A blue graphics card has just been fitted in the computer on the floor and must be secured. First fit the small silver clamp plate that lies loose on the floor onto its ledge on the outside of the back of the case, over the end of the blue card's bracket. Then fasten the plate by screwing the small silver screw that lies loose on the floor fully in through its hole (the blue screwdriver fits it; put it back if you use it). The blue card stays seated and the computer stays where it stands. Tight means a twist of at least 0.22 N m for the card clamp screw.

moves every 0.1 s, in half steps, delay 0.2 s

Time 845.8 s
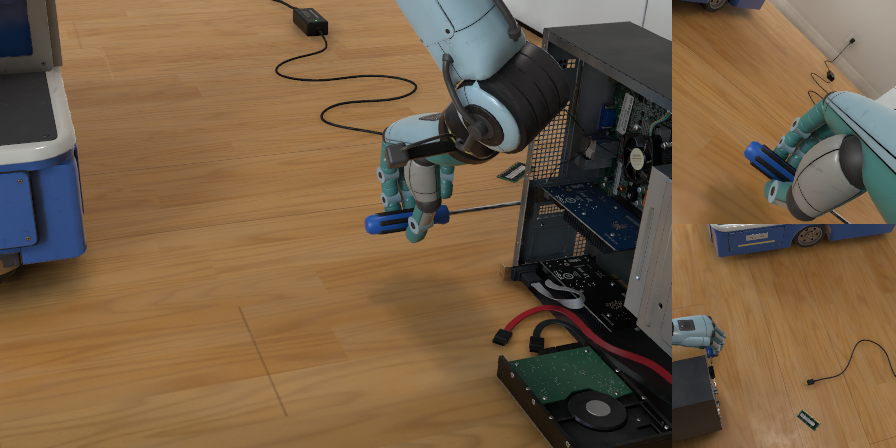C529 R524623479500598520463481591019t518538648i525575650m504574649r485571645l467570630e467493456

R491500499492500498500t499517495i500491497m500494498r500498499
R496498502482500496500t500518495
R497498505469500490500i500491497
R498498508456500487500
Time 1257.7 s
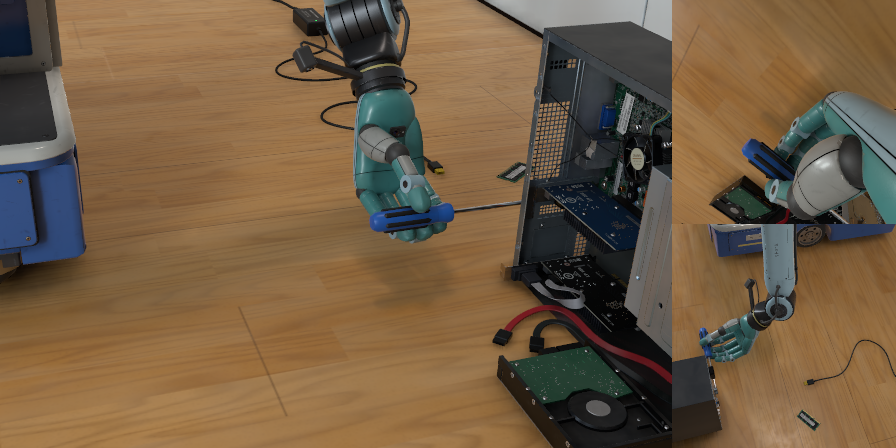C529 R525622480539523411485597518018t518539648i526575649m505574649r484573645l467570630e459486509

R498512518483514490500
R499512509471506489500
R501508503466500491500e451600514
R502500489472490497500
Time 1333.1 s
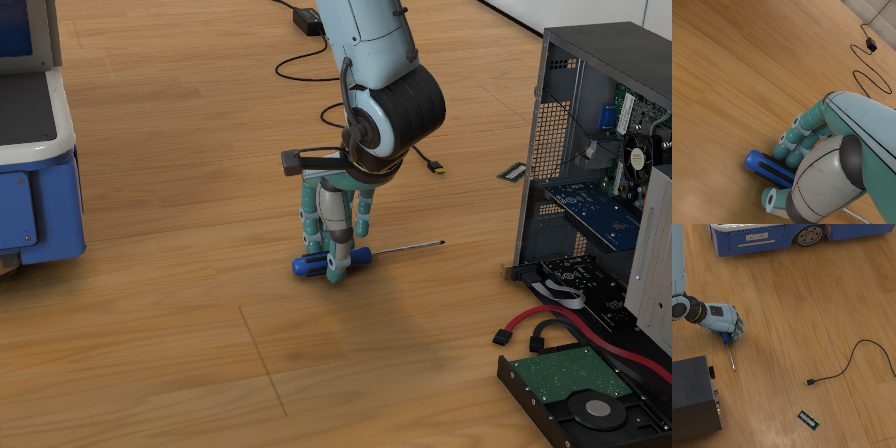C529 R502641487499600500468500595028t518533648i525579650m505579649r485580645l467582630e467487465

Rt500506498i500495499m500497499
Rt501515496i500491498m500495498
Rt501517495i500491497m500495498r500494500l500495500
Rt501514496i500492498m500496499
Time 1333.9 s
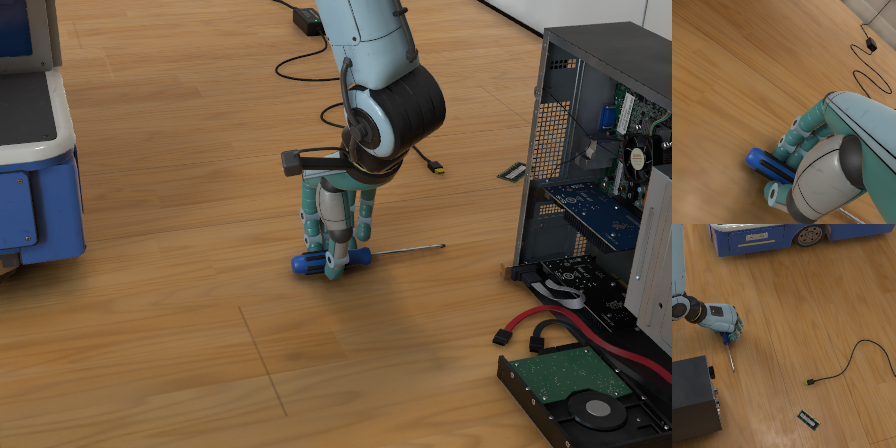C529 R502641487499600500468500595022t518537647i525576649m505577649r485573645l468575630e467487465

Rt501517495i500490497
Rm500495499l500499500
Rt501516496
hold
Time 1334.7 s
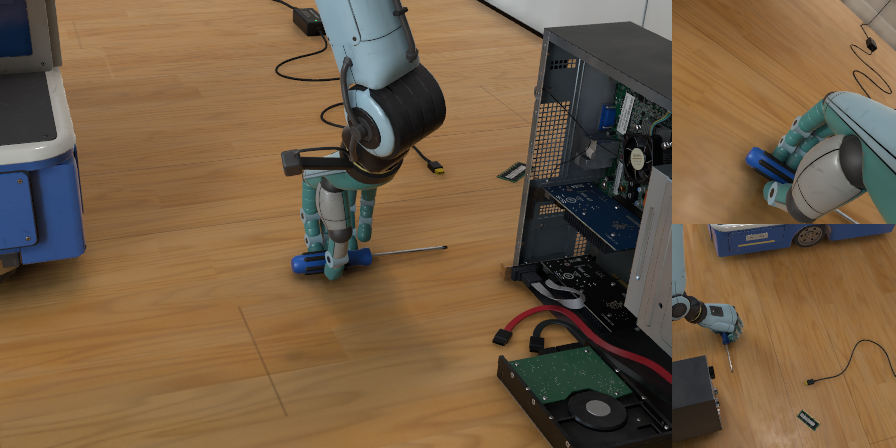C529 R502641487499600500468500595021t519536648i525576649m505576649r485572645l467574630e467487465

Rt500518494i499489497m500495498
Rt500519494r500498499
Rt500520494i500487497m500493498l500499500
Ri500487496
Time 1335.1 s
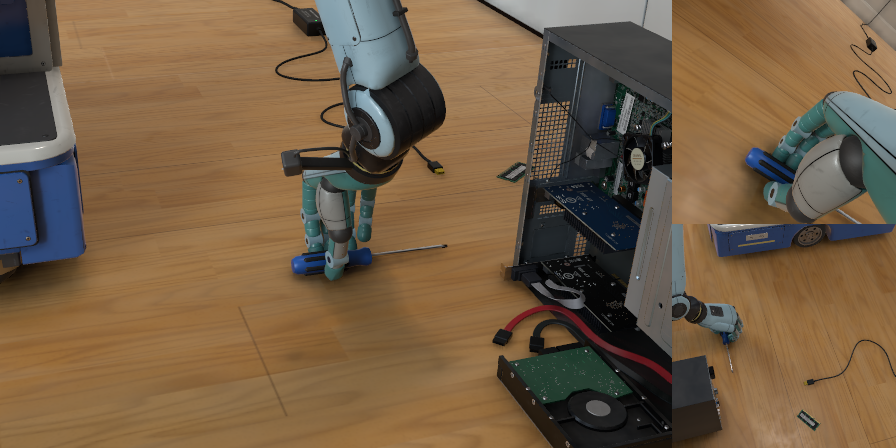C529 R502641487499600500468500595021t518537648i525576649m505576649r485572645l467574630e467487465

hold
hold
hold
hold
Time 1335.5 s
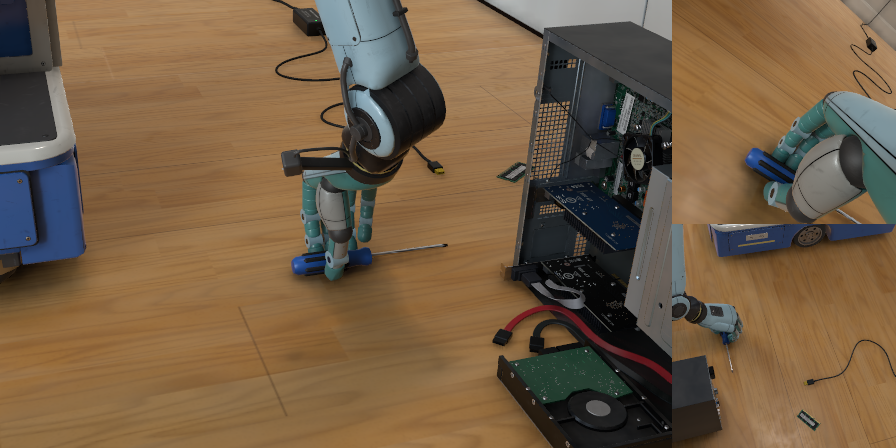C529 R502641487499600500468500595021t518536648i525575649m504575649r485572644l467573630e467487465

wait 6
Rt501525491i499486495r500499500
Rt501526491m501493498
R500496500
R500494500m501493497r500498499
R500488500
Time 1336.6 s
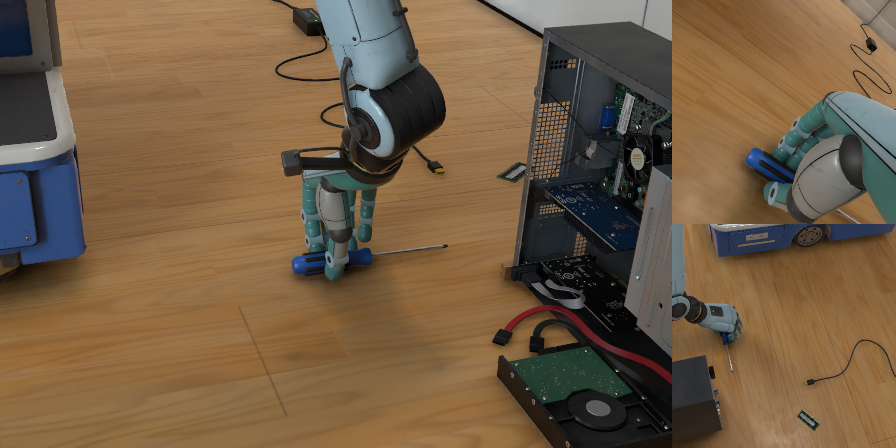C529 R502641487499600500468500595021t518537648i525575649m505575649r485572645l467573630e467487465

R500482500
R500474500
R500468500
R500474500
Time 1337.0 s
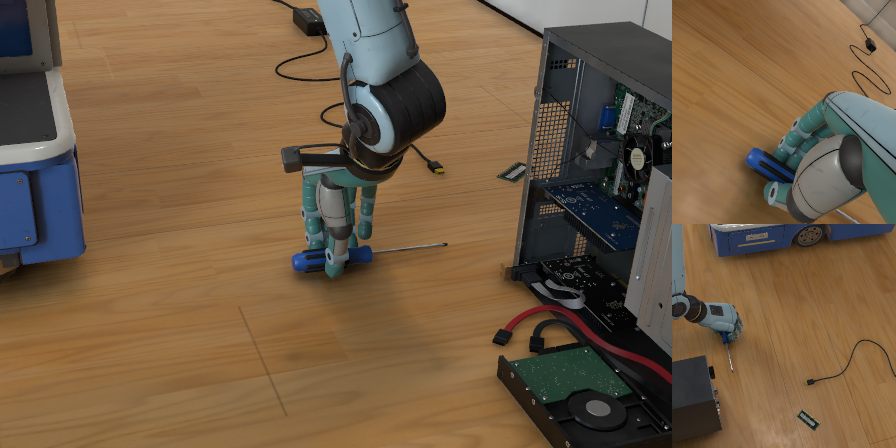C529 R502639487499600500468500595020t518536648i525575649m505575649r485571644l467573630e468484465

hold
hold
hold
R500498500
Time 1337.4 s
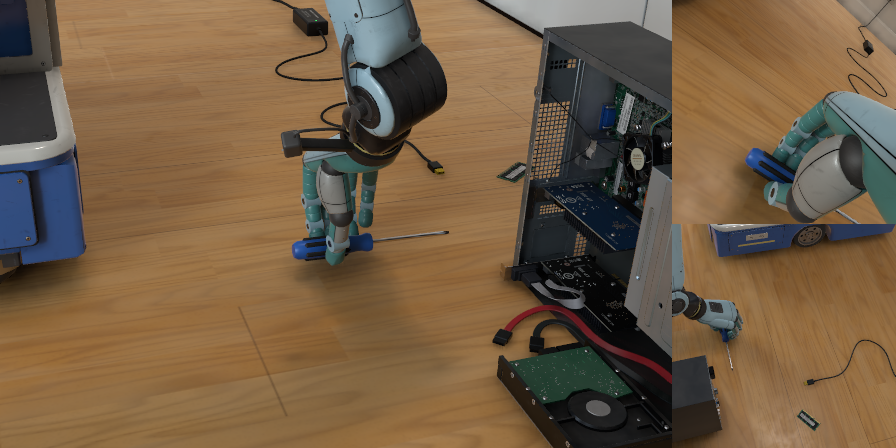C529 R502635487500600500468500595020t518536648i525574649m505575649r485571644l467573630e469480465

hold
R503496499497500498500
R511480497485500493500
R522464495474500489500
R529452492462500486500
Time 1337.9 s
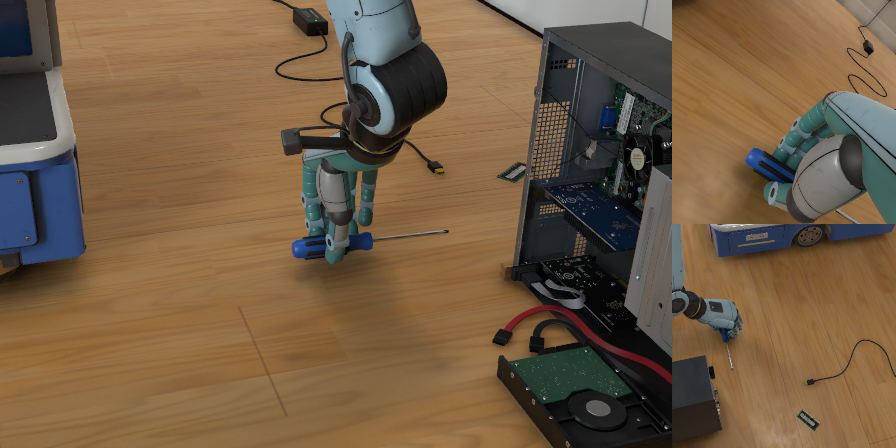C529 R502635487500600498468502595020t518536648i525574649m505575649r485571644l467573630e470479465

R529452492457500485500
R523462493456500484500
R519472495453500485500
R512480496453500485500t500526491r500499500
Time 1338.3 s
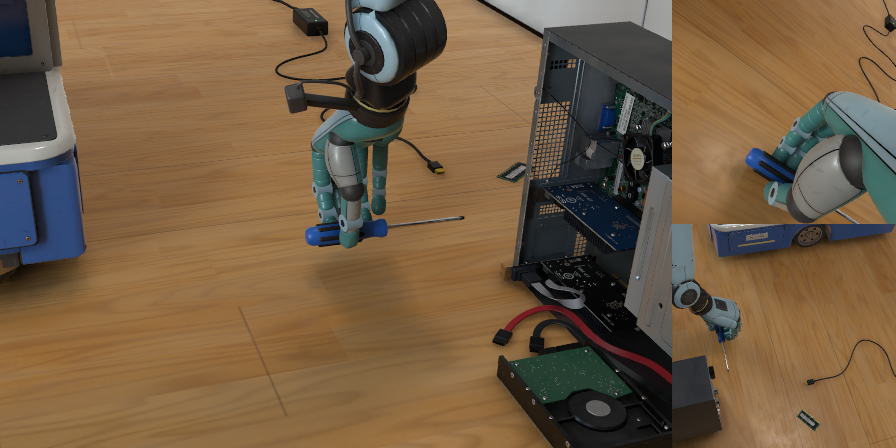C529 R507628484508597478469523592020t518536648i525574649m505575649r485572644l467573630e473465472

R513484498453500485500
R513486498457500485500
R510490499461500488500
R510492499462498489500
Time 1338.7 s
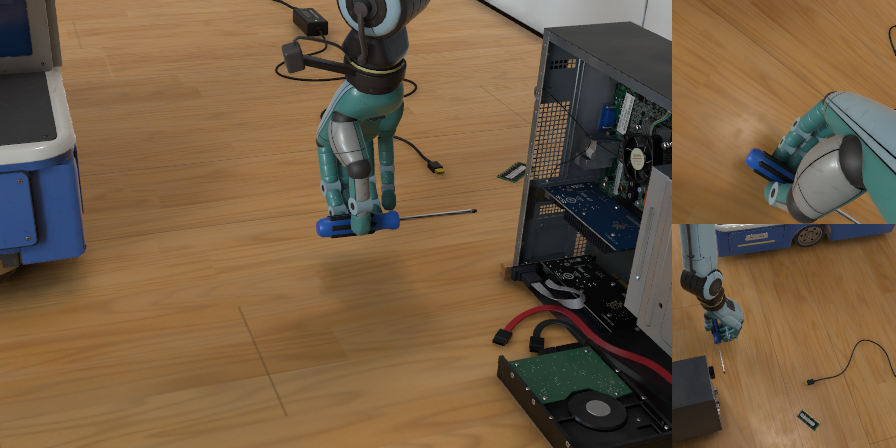C529 R509625482514589458472545585020t517537648i525574649m505575649r485572645l467573630e475460479

R509492501464498490500
R511494502467498489500
R512494500467500489500
R513494498463500487500
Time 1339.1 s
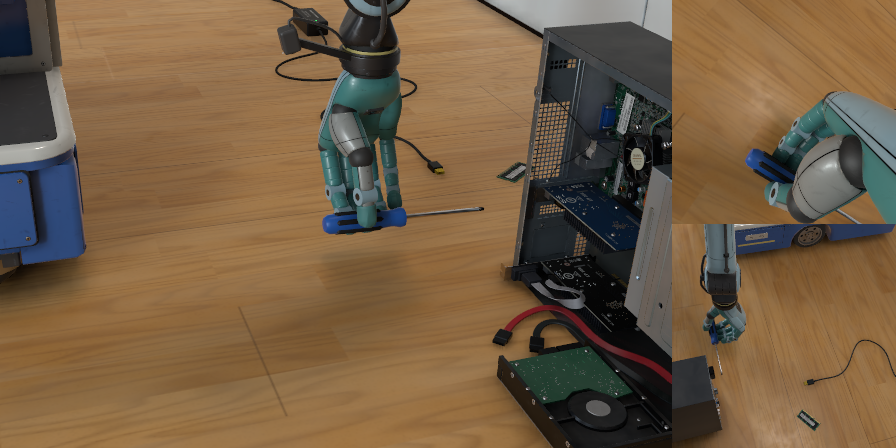C529 R511624481520577440475563573020t517537648i525574649m505575649r485572645l467573630e477457491

R514494497457500485500
R514498497454500483500
R514502499451500484500
R513504501451500484500
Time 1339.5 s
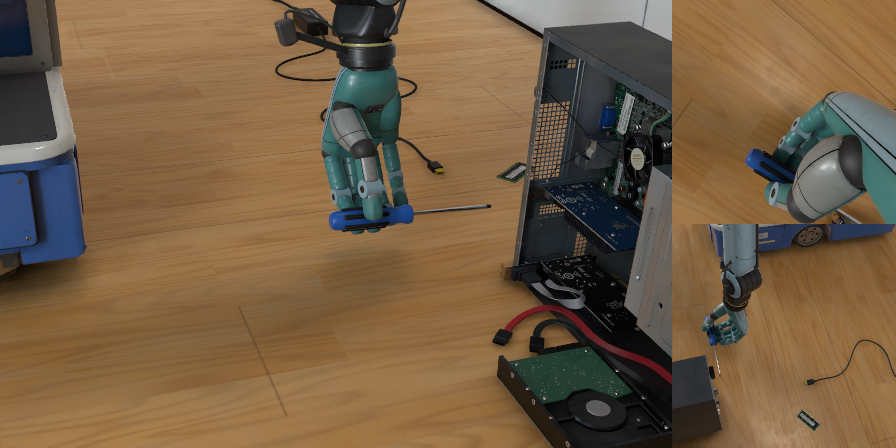C529 R513622480524563426479578559020t517537648i525574649m505575649r485572645l467573630e470462498

R511506502451500484500
R511506502451498484500
R511508502451498484500t502526491i500486496
R511508502451498484500
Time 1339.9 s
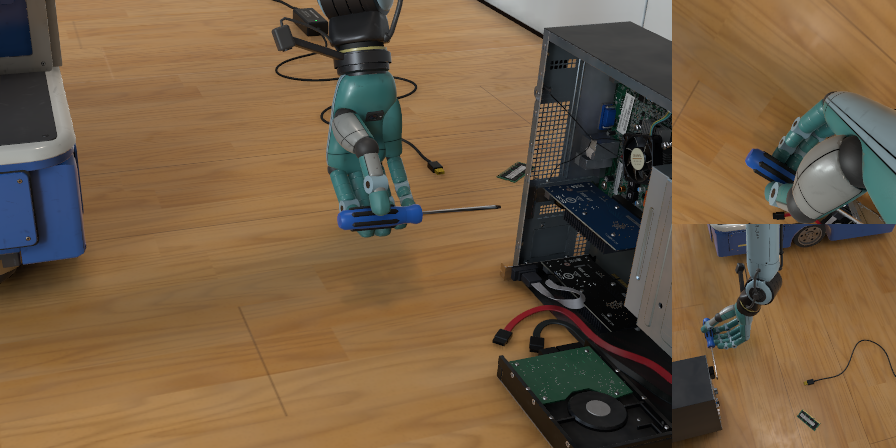C529 R515622480528541413486591538020t517537648i525574649m505575649r485572645l467573630e463473506

R513510501452498482500
R521510504456498484500
R527508505463498487500
R521504504475500491500
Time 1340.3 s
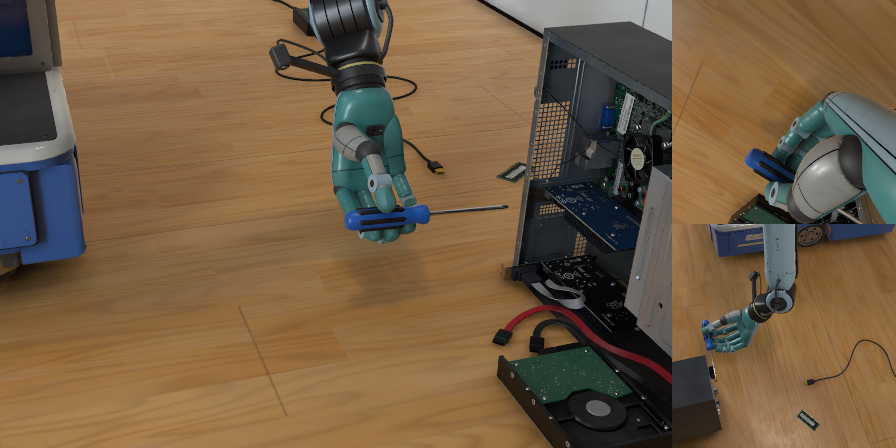C529 R517623480531516406493599515020t518537648i525574649m505575649r485572645l467573630e457488512

hold
hold
hold
hold
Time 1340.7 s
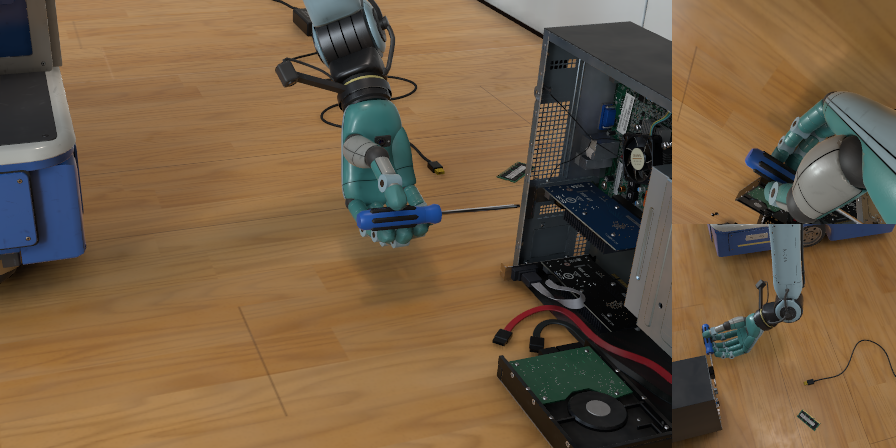C529 R520623480531505405497600504020t518537648i525574649m505575649r485572645l467573630e454497513

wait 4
R498500499
hold
hold
hold
R506498501501500498500
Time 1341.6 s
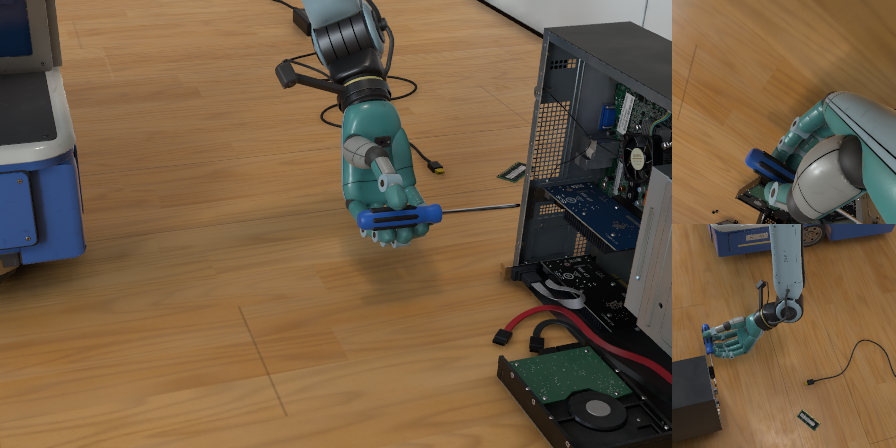C529 R520623480531504405497600504020t518537648i525574649m505575649r485572645l467573630e453498513

R511498502t503526490m500492497
R511498502500500496500
R506498501
hold
hold
